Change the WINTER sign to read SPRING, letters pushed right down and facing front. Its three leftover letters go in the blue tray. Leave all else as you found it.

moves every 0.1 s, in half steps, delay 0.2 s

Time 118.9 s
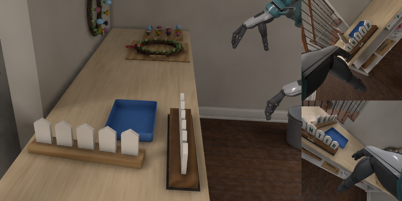C527 R595590549500600500403500522096t515488623i521606624m504606625e664569594 L600612452500600500597500477096t515512623i521394624m504394625e659616411

hold
B501498500
B503494502
B507489504
B511483505
B514477506
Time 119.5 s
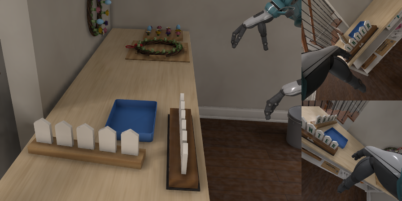C527 R593590551500600500402500522096t515488623i521606624m504606625e662569597 L600612454500600500598500478096t515512623i521394624m504394625e658616414

B518471508
B521466510
B524462511
B526458513
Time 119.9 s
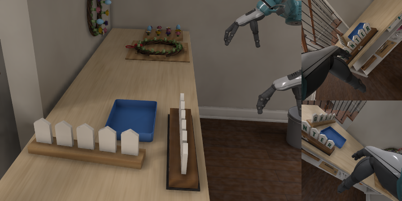C527 R587590562500600500402500520096t515488623i521606624m504606625e655569609 L595612465500600500598500480096t515512623i521394624m504394625e655616426

B529454514
B531450515
B533447515
B535445516
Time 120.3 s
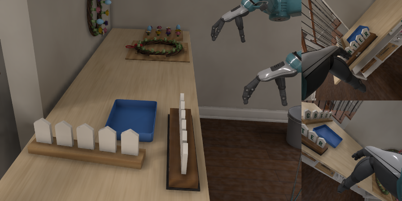C527 R576590579500600500401500516096t515488623i521606624m504606625e641569630 L588612483500600500599500484096t515512623i521394624m504394625e650616446

B537443517
B538441518
B538439518
B538438518
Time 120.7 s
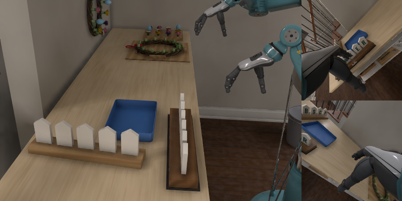C527 R560590600500600500401500510096t515488623i521606624m504606625e623569654 L577612505500600500599500489096t515512623i521394624m504394625e641616472

B538439518
B538440518
B538440518
B537441518
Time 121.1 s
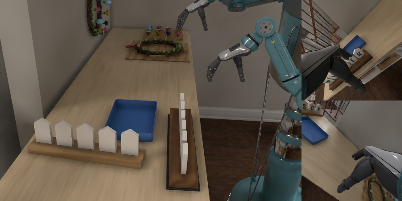C527 R543590622500600500400500505096t515488623i521606624m504606625e603569679 L565612528500600500600500495096t515512623i521394624m504394625e630616498

B536444517
B534447516
B532450515
B529453514
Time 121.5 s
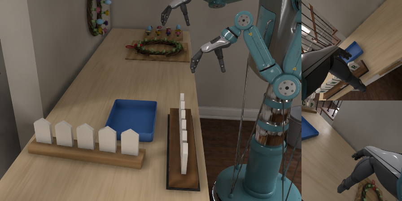C527 R525590642500600500400500500096t515488623i521606624m504606625e582569702 L553612549500600500600500500096t515512623i521394624m504394625e619616522

B527456513
B524461511
B521466510
B518471509
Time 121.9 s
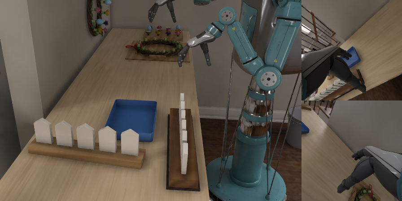C527 R511590656500600500400500496096t515488623i521606624m504606625e566569718 L542612564500600500600500504096t515512623i521394624m504394625e610616540

B515475507
B512481505
B508487504
B504493503
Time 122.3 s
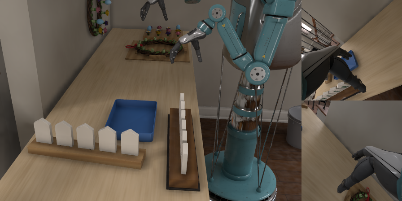C527 R503590664500600500400500493096t515488623i521606624m504606625e556569728 L536612573500600500600500506096t515512623i521394624m504394625e604616551

hold
hold
hold
hold
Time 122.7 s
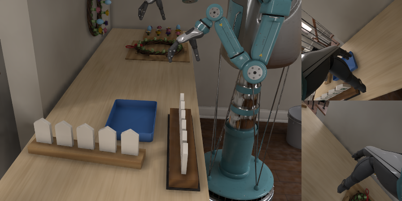C527 R502590665500600500400500493096t515488623i521606624m504606625e554569729 L535612574500600500600500507096t515512623i521394624m504394625e603616552

hold
R500502500 L500502500
R500514500e500526494 L500514500e501514504
R500530500e496552489 L500530500e500532506
R498548501e496570487 L498546501e500546508
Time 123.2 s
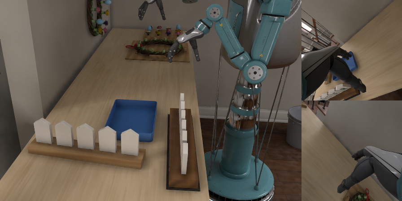C527 R501591665500600500400500493096t515488623i521606624m504606625e555571729 L535613574500600500600500507096t515512623i521394624m504394625e604617552

R498556501e498574488 L496556501499500498500e506550513
R499554498e497568490 L497558499e506548513
R500548500e495562491 L497556499501500497500e502548506
R500546500e493562492 L497556499501500496500e498546501
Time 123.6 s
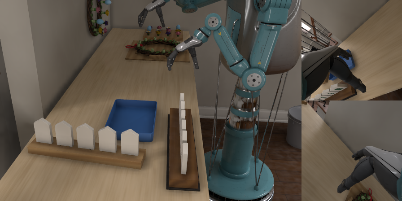C527 R501602665500600500400500493096t515488623i521606624m504606625e554585727 L535624574501600500600499507096t515512623i521394624m504394625e605627555

R500544500e493560492 L496554501e496546501
R500542500e493560490 L498554501499500496500e498546501
R500536500e490558488 L498548501e494544500
R502524499e488552487 L498534501501500497500e484540501
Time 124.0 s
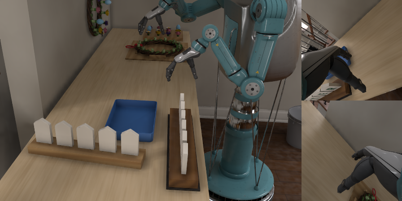C527 R501611665500600500400500493096t515488623i521606624m504606625e553598725 L534636574504600500600496507096t515512623i521394624m504394625e605636555

Re490532488 Le486522502
L500502500
hold
hold
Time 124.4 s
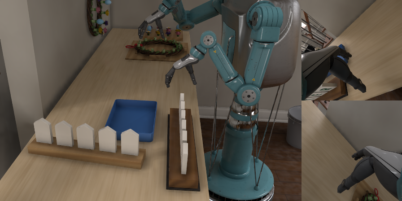C527 R501614665500600500400500493096t515488623i521606624m504606625e551605723 L534640574504600501600496507096t515512623i521394624m504394625e602642555

hold
hold
hold
Li501500500
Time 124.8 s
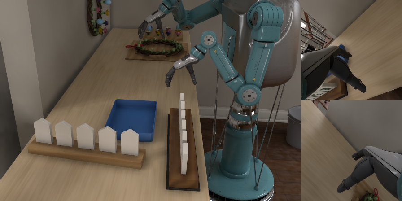C527 R501614665500600500400500493096t515488623i521606624m504606625e551605723 L534640574505600501600495507096t515512623i522395624m504394625e603641555

R500500500 Li502500500m501500500
Li502500500m502500500
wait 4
L493494483500502500500t500499500i500503501m500501500e490496476
L486488462t500494501i500510501m500507500e481490452
L479480440498504501500t500489501i500514501m500512500e474486445
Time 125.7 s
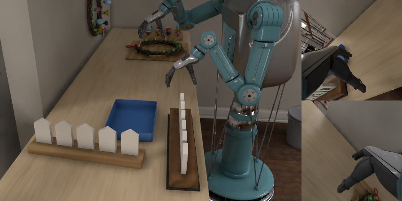C527 R501614665500600500400500493096t515488623i521606624m504606625e551605723 L534640573505600501600495506096t515512623i523395625m506394625e602641553

L473474422499504503500t500485501i501512500m500512500
L470466405501506502500t500487500i501510500m500512500
L472464389501506502500t500488500i500511500m500512500e480472424
R500500500 L481462380499508503500t500487500i500511500m500512500e500454387
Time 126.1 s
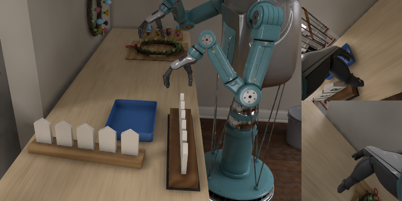C527 R501614665500600500400500493096t515488623i521606624m504606625e551605723 L529634558504600500600496503071t515496624i524412626m506408625e597638543

L493462378499508503500t500488500i500511500m500512500e526436362
L506462381499506503500t500491500i500505500m500510500e551422362
L514464384501506502500t500498500i500504500m500505500e562424390
L518466398501506504500t500498500m500503500e550448434
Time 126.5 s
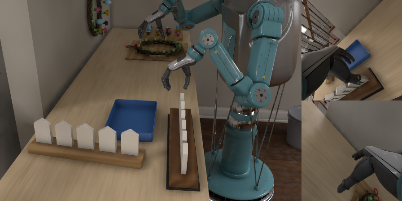C527 R501614665500600500400500493096t515488623i521606624m504606625e551605723 L526627533502600499600498498043t515482624i524424626m506424625e601626517

L517476415t500498499i500503499
L512498444500502500500t501488498i499507499m500506499
L507516468498502501500t500499500i500501500m500501500
L502518487i500498500
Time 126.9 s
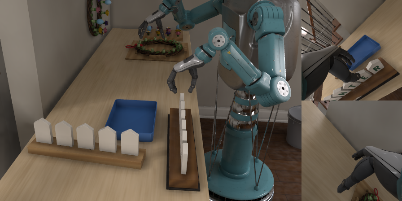C527 R501614665500600500400500493096t515488623i521606624m504606625e551605723 L530622515501600500600499495035t516478624i524429625m506428625e608618508

hold
hold
L501500502
hold
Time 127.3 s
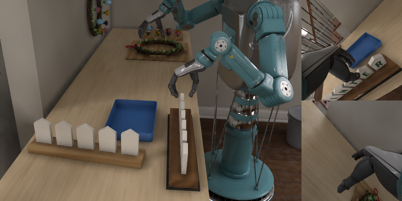C527 R501614665500600500400500493096t515488623i521606624m504606625e551605723 L530624513500600499600500494037t515479624i524427625m506427625e610619509

L500508500t500495500i500505500m500506500
L500520500502500499500t500489500i500510500m500511500
L501534502t500488500i500511500m500512500
L501544502t500489500i500511500
L501542502t500497500i500504500m500505500
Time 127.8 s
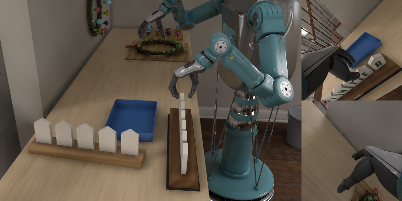C527 R501614665500600500400500493096t515488623i521606624m504606625e551605723 L530627513500600500600500494023t515472624i524434625m506435626e612621510

L500534500t500497500i500504500m500503500
L502524499t501493498i499503499m500504498
L500516500t502477491i498510496m500511494
Lt504465483i497516493m499516491
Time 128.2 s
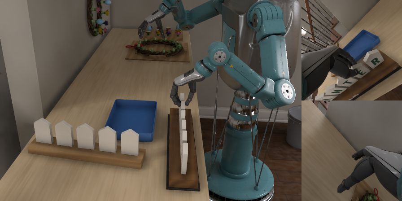C527 R501614665500600500400500493096t515488623i521606624m504606625e551605723 L530634514500600500600500494011t515467625i524440625m506441626e615623513

Lt504468484i498515494m499515492
L500504500t504469485
Lt504470486
Lt503472487i497514495m499514493
Lt503474488i497513495m499513494
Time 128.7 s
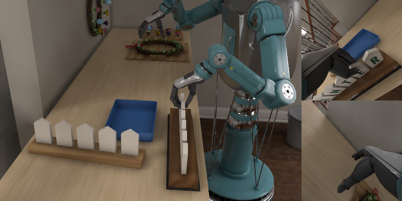C527 R502614665500600500400500493096t515488623i521606624m504606625e551605723 L530635514500600500600500495008t516464624i525442625m507441625e615624513

Lt502476490i497512496
L501502502t502478491i497511496m499511495
L501490502t502479491i497510496
L501474502t502480492
L500460500m498510496
L498450501499498503500
L490452501500488508500
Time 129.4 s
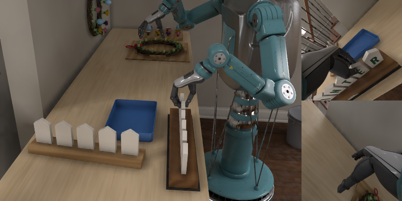C527 R501614665500600500400500493096t515488623i521606624m504606625e551605723 L530633514501600500600499494009t516465624i523441625m507441625e614622512

L480462504500476515500
L463488508498458526500t502477491i499512496m500511495e489534539
L449508512493442538500t502477490m500512494
L442518514489432543500
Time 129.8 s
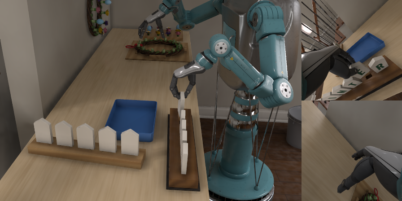C527 R501614665500600500400500493096t515488623i521606624m504606625e551605723 L527624514493600499600507507008t516464624i523441625m505441625e610624513

L440518515483430541500
L436518518477432539500t502478491e468540573
L435520520472432538500e455524558
L435522518467432534500e435522575
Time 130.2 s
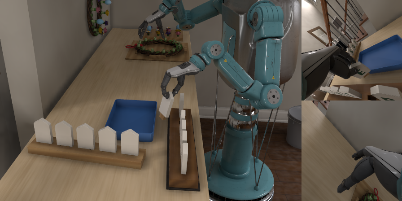C527 R501614665500600500400500493096t515488623i521606624m504606625e551605723 L514627516469593482580536548008t516464624i524441625m506441625e606635530

L435522520465432530500e415518596
L434522523463436522500t501479492i498511496m500511495e399498580
L438522522464442518500e392476544
L457522511473460513500e419472515
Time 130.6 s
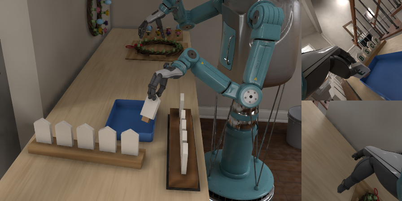C527 R501614665500600500400500493096t515488623i521606624m504606625e551605723 L500632518467577446540563566008t516465624i524441625m506441625e589637546

L480526504483480507500t501479492i498510496e460484506
L496520499t501480492m498510495
L500510500i498509496
L500502500502500499500
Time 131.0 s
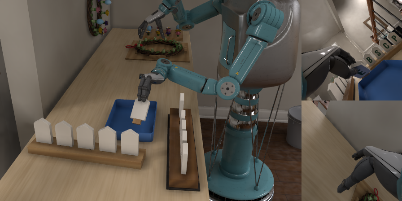C527 R501614665500600500400500493096t515488623i521606624m504606625e551605723 L493636520478564427519577561008t516465624i524442625m507441625e578633549

Lt502479492i497510497m500511495
Lt502476490i497511496m500512494
L498512501t501488496i499506498m500506497
L497536503t500501500i501500500m499500500
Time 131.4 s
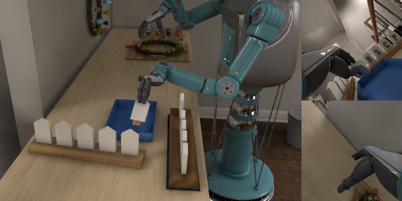C527 R501614665500600500400500493096t515488623i521606624m504606625e551605723 L493636520478565427518576562008t516465624i523441625m507441625e578633549

L497550503i501499500m499499500
L499546503t500501500i500498500m499499500
L500532500t500501500i500498500m500498500
L500522500t500502500i500497500m500497500
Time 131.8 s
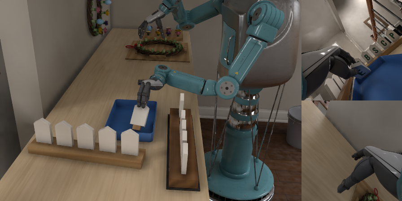C527 R501614665500600500400500493096t515488623i521606624m504606625e551605723 L492644520478565427519576562012t515467624i524440625m506440626e578634551

L501518502504500499500t500509500i500492500m500491500
L501516502513500496500t500512500i500489500m500488500
L501514502523500493500t500509500
L501514504529500491500
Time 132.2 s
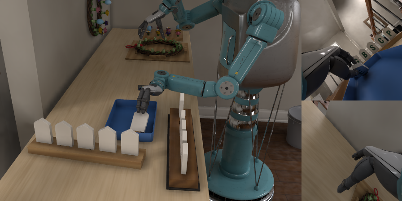C527 R501614665500600500400500493096t515488623i521606624m504606625e551605723 L493648521479566428519575563024t515473624i524434625m506433625e579634552

L503514510531500490500
L505512515531500490500
L506508519529500491500
L507502521525500494500
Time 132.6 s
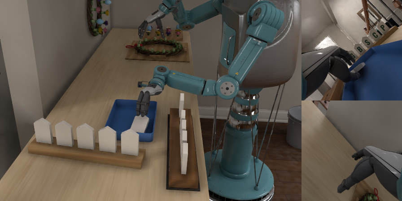C527 R501614665500600500400500493096t515488623i521606624m504606625e551605723 L493652523483580443523559577038t515479624i524427625m506426626e579634554

L505498517518500497500
L503498510510500497500
hold
hold
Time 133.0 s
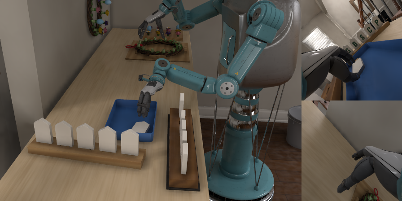C527 R501614665500600500400500493096t515488623i521606624m504606625e551605723 L494653527487589456526546585038t515480624i524427625m506426626e579635556

hold
L500482500504500499500e494496494
L502462499511500496500e489492491
L507440489517508495500
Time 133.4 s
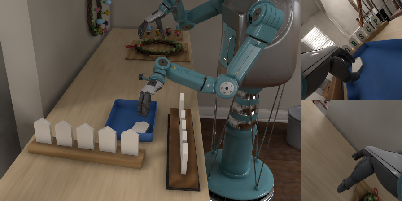C527 R501614665500600500400500493096t515488623i521606624m504606625e551605723 L494653527487590457526545586038t515480624i524427625m506426626e578634555

L517432476520520491500
L537438444522540491500
L554450418520560490500
L564454404515572489500e584494381
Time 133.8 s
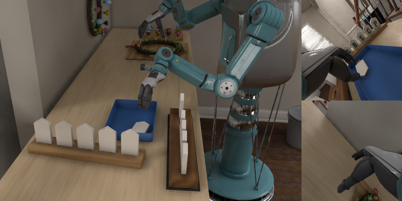C527 R501614665500600500400500493096t515488623i521606624m504606625e551605723 L497641524488595470536532587038t515480624i524427625m506426626e580634548

L566452402515578487500e581476376
L566452402514580483500
L564452404512578484500
L561454407509576482500
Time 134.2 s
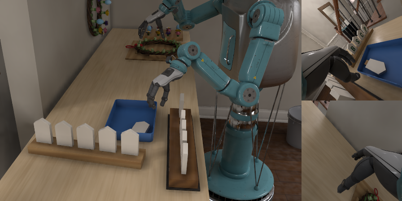C527 R502614665500600500400500493096t515488623i521606624m504606625e551605723 L510631505486598488578518561038t515480624i524427625m506426626e596630524

L558456412507572483500
L550466426505564484500
L540482441502552487500
L525506465500532494500
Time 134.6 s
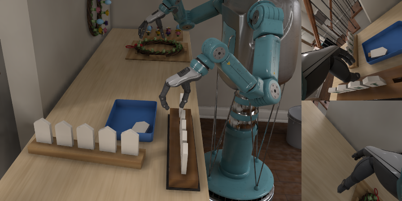C527 R501614665500600500400500493096t515488623i521606624m504606625e551605723 L523622486496600499599505514038t515480624i524427625m506426626e602616506

L510526486
L501524497499502498500
hold
hold
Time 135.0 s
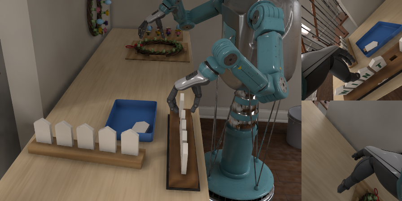C527 R501614665500600500400500493096t515488623i521606624m504606625e551605723 L527624480500600500600500494038t515480624i524427625m506426626e604614504

hold
L500518500t500495500i500505500m500505500
L500536500
L500552500t500495500i500505500m500505500
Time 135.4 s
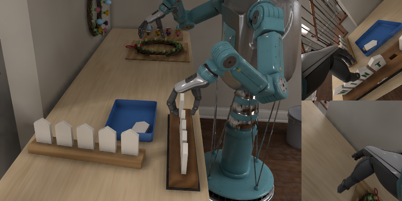C527 R501614665500600500400500493096t515488623i521606624m504606625e551605723 L527624480500600499600500494037t515479624i524427625m506427626e604614504

L500554500t500496500i500505500m500506500
L500550500t500497500i500505500m500505500e504522520
L500536500t500497500i500505500m500506500
L501522502t500496500i500505500m500506500
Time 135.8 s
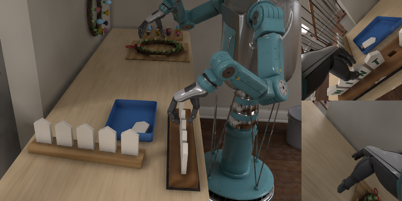C527 R501614665500600500400500493096t515488623i521606624m504606625e551605723 L527635480500600500600500494024t515473624i524434625m506434626e606618508

L500510500i500505500m500506500
L500504500t500496500i499506500m500506500
Lt500496500i499506500m500506500
Lt500501500i500506500m500501499
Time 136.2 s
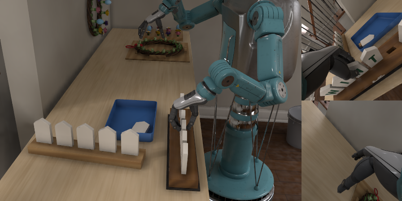C527 R501614665500600500400500493096t515488623i521606624m504606625e551605723 L527639480500600499600500494014t516469624i524441626m506441626e606620509

Lt500491497i499504498m500504497
Lt502474490i498510495m499511494
Lt505460480i496517491m499518490
Lt506459478i496520490m499520489
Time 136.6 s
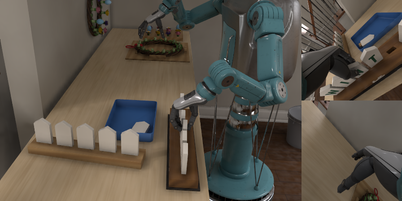C527 R501614665500600500400500493096t515488623i521606624m504606625e551605723 L527639480500600499600500494010t515469624i524444626m506444625e606620509

L500492500
L500478500i496521490
L500464500i500522489
L500458500m499520488
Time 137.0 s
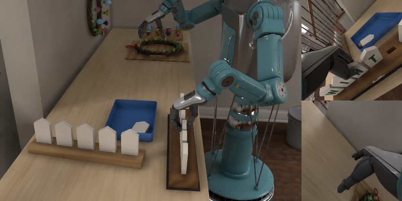C527 R501614665500600500400500493096t515488623i521606624m504606625e551605723 L527638480500600500600500494007t515466623i519444625m505444625e606619509

L500454500i496521490
L500448500
L500434500
L501418502
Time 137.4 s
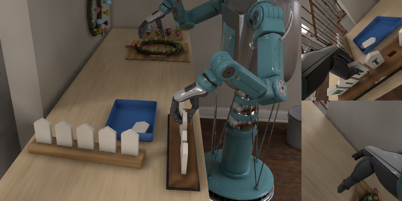C527 R501614665500600500400500493096t515488623i521606624m504606625e551605723 L527629480500600499600500494007t516466623i522444625m506444625e604615506

L502412518t503461479
L503420549e502462474
L505444582e524468476
L506476605e524490490
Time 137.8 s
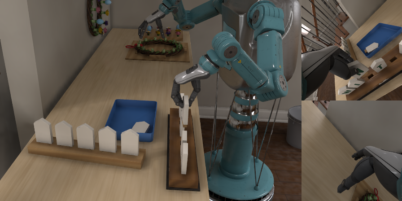C527 R501614665500600500400500493096t515488623i521606624m504606625e551605723 L527613483500600499600500494007t516466623i522444625m506444625e602608500

L505496610e516502499
L504502599e516496497
L504502578e511494494
L505504557
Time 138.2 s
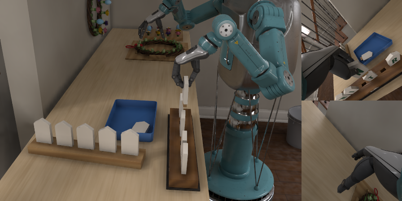C527 R501614665500600500400500493096t515488623i521606624m504606625e551605723 L529608503500600499600500494007t516466623i522444625m506444625e606606498

L503502537
L501500516
L499500504
hold
